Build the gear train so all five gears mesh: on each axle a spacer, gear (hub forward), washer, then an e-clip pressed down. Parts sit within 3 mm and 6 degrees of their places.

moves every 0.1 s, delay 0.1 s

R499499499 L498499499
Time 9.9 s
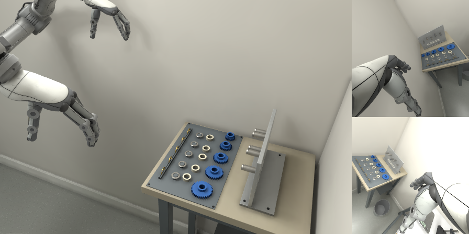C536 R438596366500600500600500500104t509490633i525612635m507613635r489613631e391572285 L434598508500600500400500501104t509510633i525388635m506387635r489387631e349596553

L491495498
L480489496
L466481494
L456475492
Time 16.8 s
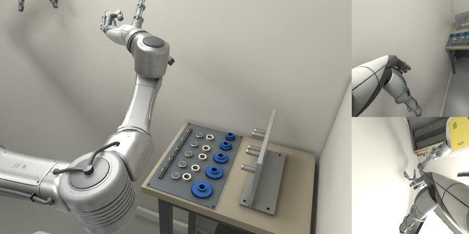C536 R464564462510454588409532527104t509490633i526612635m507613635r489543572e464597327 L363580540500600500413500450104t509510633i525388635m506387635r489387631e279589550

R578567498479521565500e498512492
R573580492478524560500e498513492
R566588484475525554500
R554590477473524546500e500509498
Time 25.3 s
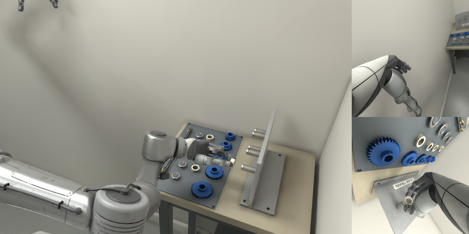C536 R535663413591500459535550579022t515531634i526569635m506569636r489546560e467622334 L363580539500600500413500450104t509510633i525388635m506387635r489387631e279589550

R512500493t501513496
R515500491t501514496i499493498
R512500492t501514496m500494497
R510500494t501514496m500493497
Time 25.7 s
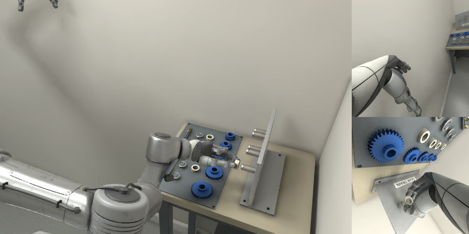C536 R539664412592500460535550579022t515531634i526569635m507569635r489546560e467621333 L363580540500600500413500450104t509510633i525388635m506387635r489387631e279589550

R514499493t501515496i498492498
R517499492t501515496
R517499491t501515496
R515499492t501515496
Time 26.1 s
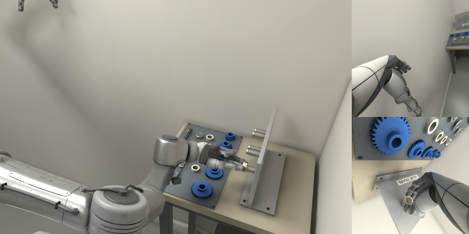C536 R545664409592500460535550579022t515531634i526569635m507569635r489546560e466621332 L363580540500600500413500450104t509510633i525388635m506387635r489387631e279589550

R512499493t501515496
R508499495t501515496
R503499497t501515496
Rt501515496
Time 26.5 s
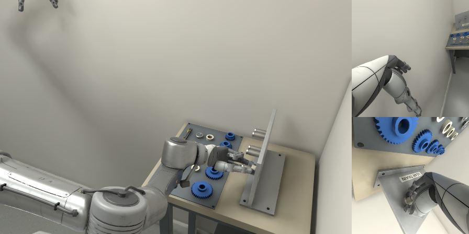C536 R550664407592500460535550579022t515531634i525569635m507569635r489546560e466621332 L363580539500600500413500450104t509510633i525388635m506387635r489387631e279589550

Rt500515496
Rt500515496
Rt500508498i499496499m500497499
R500499498t500501500i500500501m500499500
Rt500499500i500501500m500501500
hold
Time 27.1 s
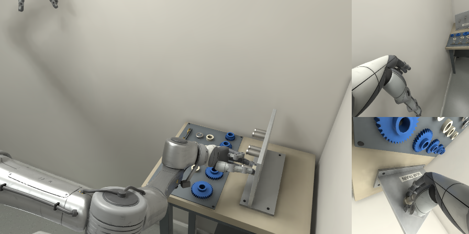C536 R550664407592500460535550579023t515531634i525570636m507570635r489546560e466621331 L363580540500600500413500450104t509510633i525388635m506387635r489387631e279589550

R500499499t500499500i500501500m500501500
R499499499i500501500m500501500
R494499501t499495500i500506500m500505500
R487499505t499494500i500509500m500507500r500498505
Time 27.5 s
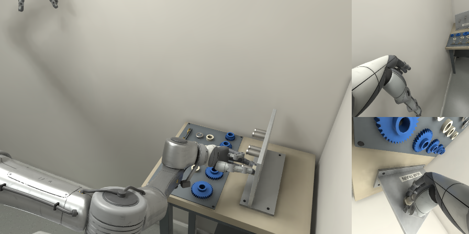C536 R550664407592500460535550579026t515529634i526571636m507572635r489546560e466621331 L363580540500600500413500450104t509510633i525388635m506387635r489387631e279589550

R478499509t499496500i500506500r500499506
R471499512i500501500m500502500r500499506e502500506
R468499514502500503500r500499506
R469499515506502507500
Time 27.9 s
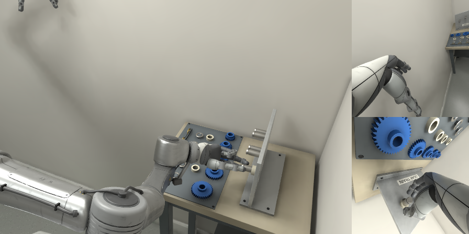C536 R543664410592500460535550579039t514524634i526579636m507578635r489545566e466621332 L363580539500600500413500450104t509510633i525388635m506387635r489387631e279589550

R471499515510504513500r500499503
R473500515514506518500
R475500516516507521500
R478502516517508522500
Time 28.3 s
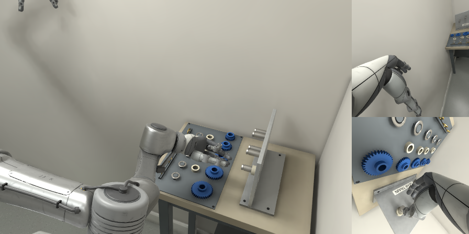C536 R531665416588520457530545584038t514524634i526578636m507578635r489543571e467620334 L363580540500600500413500450104t509510633i525388635m506387635r489387631e279589550

R480503515517508522500e502494505
R482505515518508522500
R484506514518507521500
R486508513517507522500
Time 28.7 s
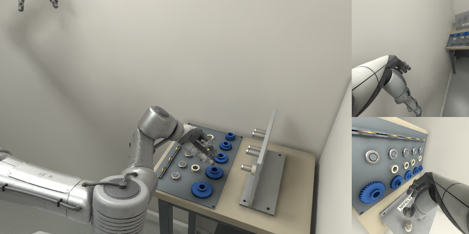C536 R522668423572555458528533590038t514524634i526578636m507578635r489543571e468618336 L363580540500600500413500450104t509510633i525388635m506387635r489387631e279589550

R489508512517507522500
R490509511518507522500
R492510510518507522500
R494511508517507522500
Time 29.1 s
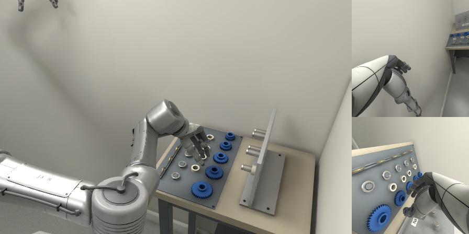C536 R516673429546583469529519594038t514524634i526578636m507578635r489543571e467620335 L363580540500600500413500450104t509510633i525388635m506387635r489387631e279589550

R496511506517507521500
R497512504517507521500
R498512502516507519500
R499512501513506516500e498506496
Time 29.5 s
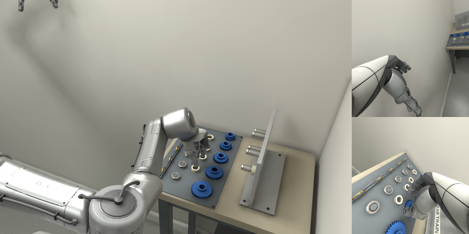C536 R512679433516598487535506594038t514524634i526578636m507578635r489543571e466623332 L363580540500600500413500450104t509510633i525388635m506387635r489387631e279589550

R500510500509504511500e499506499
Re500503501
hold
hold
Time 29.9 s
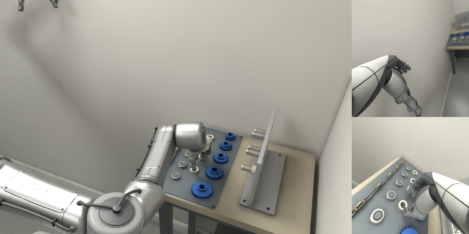C536 R512683434499600500540500592038t514524634i526578636m507578635r489543571e465625331 L363580539500600500413500450104t509510633i525388635m506387635r489387631e279589550

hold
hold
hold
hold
